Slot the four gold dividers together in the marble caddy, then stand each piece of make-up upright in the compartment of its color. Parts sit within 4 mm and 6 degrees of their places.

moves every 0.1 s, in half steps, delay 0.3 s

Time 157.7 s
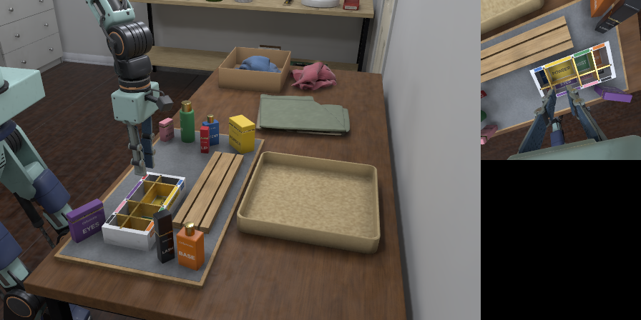C530 R449624466500600499466499406033e398491501

R500486627501512502500e475490560
R501488629503512501500e476496557
R500492627503512501500e479500554
R499498628500512500500
R500506625500510500500
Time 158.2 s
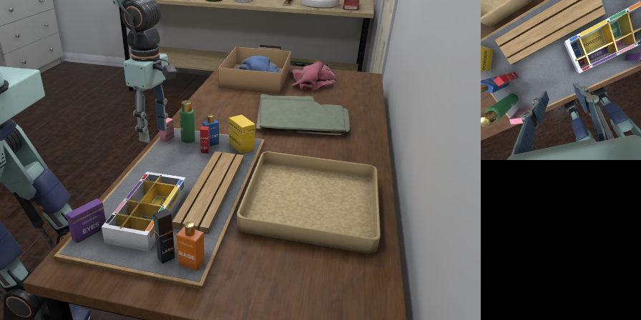C530 R449619500500600499456499410063e390486519

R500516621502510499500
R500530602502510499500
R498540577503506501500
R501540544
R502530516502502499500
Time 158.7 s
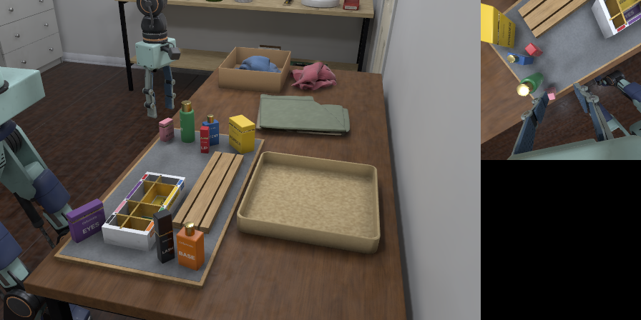C530 R449619534500600499446499416063e386488535

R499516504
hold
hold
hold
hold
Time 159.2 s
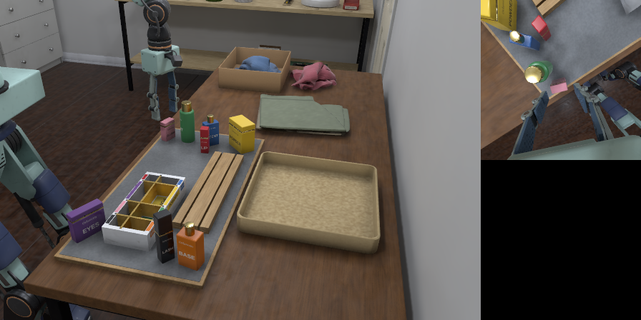C530 R449628546500600500443499418063e389493541

R502490499
R506478504
R521472518500502500500
R535474532500504500489
R544496542500504500500
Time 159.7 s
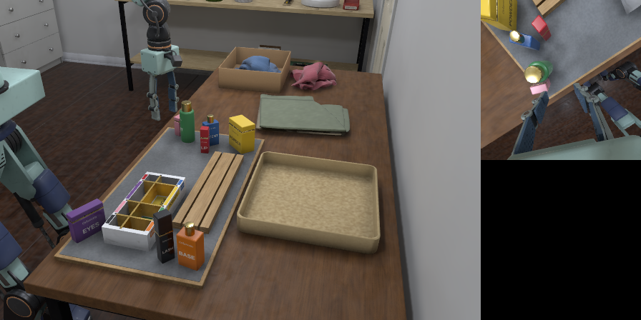C530 R449627545500600500443500418063e389493541

R542518540500504500500
R528528526
R512524509
R503514501
hold
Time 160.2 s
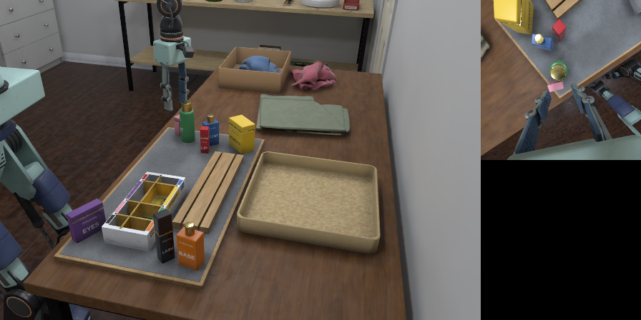C530 R458624554500600500441500419052e392497545

hold
hold
R500510500
R500524500500498500500
R501534502
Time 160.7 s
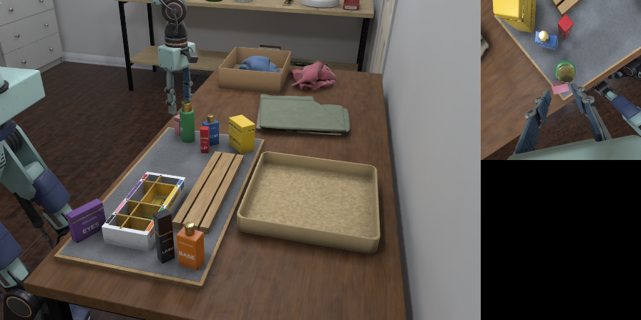C530 R459628555500600500441500419052e394500546

R501536502
R500530500
R499520498499500498486
R498510501
hold
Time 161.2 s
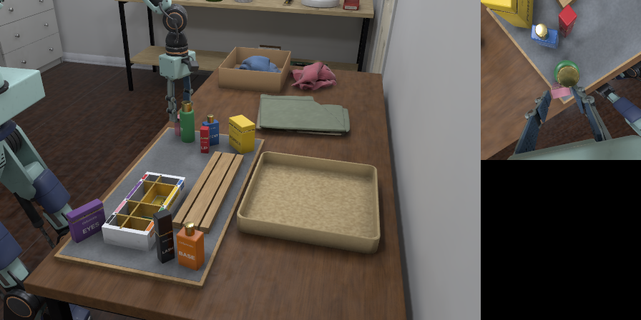C530 R460635555500600500441500419052e397503547

R500500500
R500498500
R500484500
R502464499e483482500
R501432497e471468495
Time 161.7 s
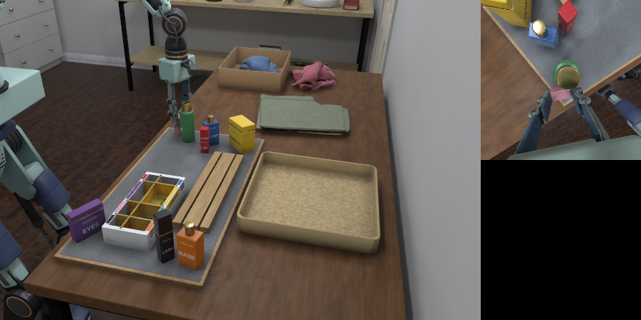C530 R459637555500600499442500419042e397504548

R499404498
R497384491
R496380476501498502500
R492404441501494502500
R487440405498490501500
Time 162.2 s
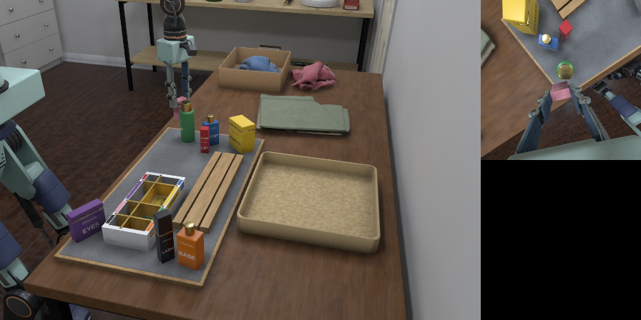C530 R459620555501600500442501419042e391497546

R483480379498488501500
R481506373499488503500
R479518369499488503500
R481520369500488500500
R481518369499488498500e508496457
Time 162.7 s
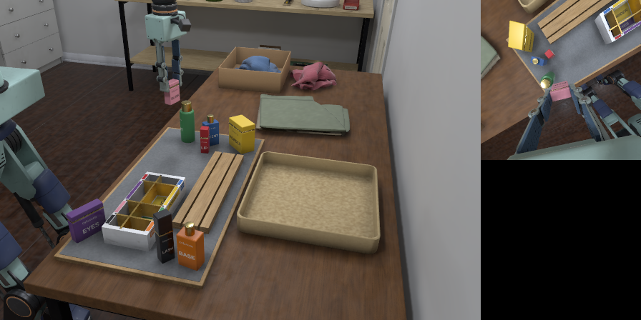C530 R456603532501600500448500415042e382485532

R479518369498488501500
R480518367498488501500
R480518367498488501500
R480520367498488501500
R480522371498488501500
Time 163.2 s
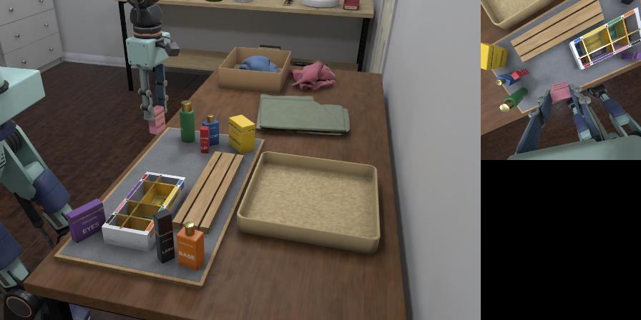C530 R450608497500600500458500409042e384483519

R482526371497488499500
R481530375499488498500
R483536385499490498500
R485538403498492501500
R490536436498494501500
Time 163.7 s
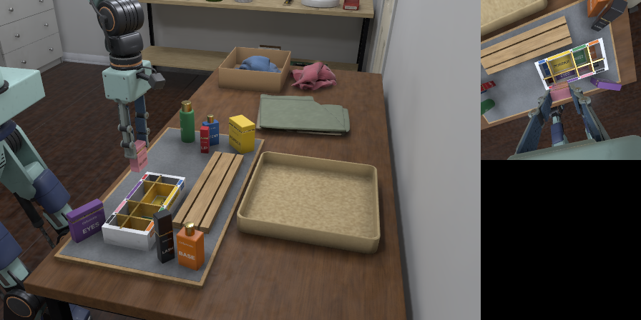C530 R445614462500600500469500405042e391486503

R495530468
R499516490497498499500
hold
hold
R500500500
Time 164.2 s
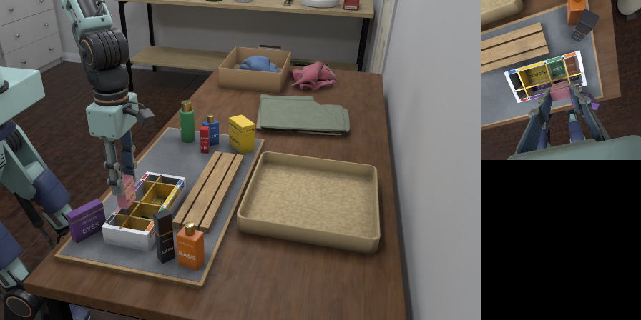C530 R442623443500600500474500403042e397492489

hold
R502506499e507506502
R501512497e511508500
R500520500e511510496
R498526501e512512492
R500530500e512514492
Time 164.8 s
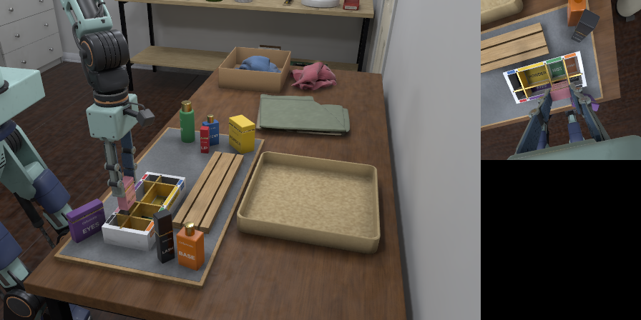C530 R442624443500600500475500403042e398493490

R500530500e514516491
R500528500e512514492
R500522500e510510492
R500516500e507508495
R500512500e505506496
